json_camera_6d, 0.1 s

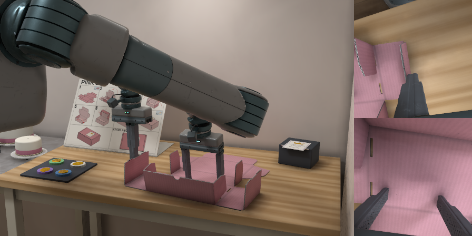R 86 201 1391, 8 93 37, -88 -10 46, 99. L -142 126 1450, 3 98 21, -88 -7 46, 0. Base. Camera 529, 0 -97 -23
{"right": {"position": [0.086, 0.201, 1.391], "rotation": [-0.463, 0.365, -0.808, -0.882, -0.104, 0.459], "gripper": 0.099}, "left": {"position": [-0.142, 0.126, 1.450], "rotation": [-0.466, 0.204, -0.861, -0.884, -0.070, 0.462], "gripper": 0.000}, "base": [0.000, 0.000, 0.000]}

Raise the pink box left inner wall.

{"right": {"position": [0.088, 0.215, 1.394], "rotation": [-0.463, 0.372, -0.805, -0.882, -0.101, 0.461], "gripper": 0.100}, "left": {"position": [-0.116, 0.141, 1.440], "rotation": [-0.466, 0.204, -0.861, -0.876, 0.029, 0.481], "gripper": 0.000}, "base": [0.000, 0.000, 0.000]}
